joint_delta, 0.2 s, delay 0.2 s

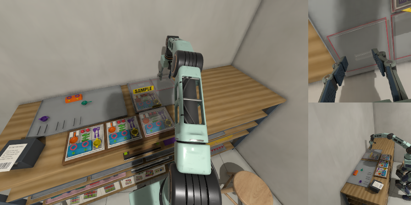R joints 23 59 9 44 -4 65 -16, 729 -239 82, 23 -2 -97, 5 100 0, 64. Torso joints 263. Base. Camera -2 108 602, 67 -23 -70, -33 -94 0

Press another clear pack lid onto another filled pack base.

R503492506529502455490500 B500500500
